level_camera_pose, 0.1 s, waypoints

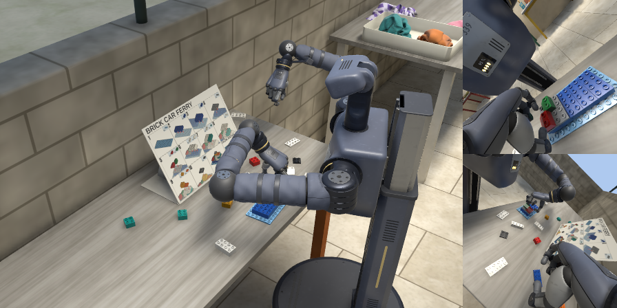R 198 1014 1817, 0 100 0, -43 0 -90, 21, tips 17 22 106, 17 72 108, 7 44 74, -10 40 66, -21 39 60. L 161 1118 1431, 9 99 13, -86 1 51, 21, tips 17 -21 107, 17 -72 108, 6 -43 71, -10 -41 61, -22 -40 56. Base. Camera 1177, 0 57 82, 100 0 0
R549753704500600500457500410021t500500500i500500500m500500500r500500500l500500500 L540780608509599513414501551021t500500500i500500500m500500500r500500500l500500500 B500500500

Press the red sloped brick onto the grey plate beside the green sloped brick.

R549753704500600501457500409020 L540779607502600500414502550022t501500500i499500500m500500503r500500502l501501503
